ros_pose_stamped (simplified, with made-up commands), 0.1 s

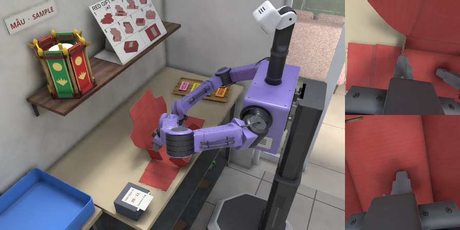R 479 81 819, 8 33 -94, 100 0 8, 0. L 502 210 894, 38 0 -93, -2 -100 0, 0. Base. Camera -44 1104 1947, 35 -69 -63, -91 -42 -3
right_pose: {position: {x: 0.4792, y: 0.0805, z: 0.8187}, orientation: {x: -0.693, y: -0.700, z: -0.146, w: 0.089}}
right_gripper: {position: 0.0000}
left_pose: {position: {x: 0.5018, y: 0.2104, z: 0.8936}, orientation: {x: -0.981, y: 0.009, z: -0.192, w: 0.001}}
left_gripper: {position: 0.0000}
base: {forward: 0.0000, left: 0.0000, turn_left: 0.000}

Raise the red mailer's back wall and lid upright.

right_pose: {position: {x: 0.4782, y: 0.0777, z: 0.8337}, orientation: {x: -0.694, y: -0.700, z: -0.142, w: 0.092}}
left_pose: {position: {x: 0.5024, y: 0.2127, z: 0.8765}, orientation: {x: -0.982, y: 0.009, z: -0.191, w: -0.002}}
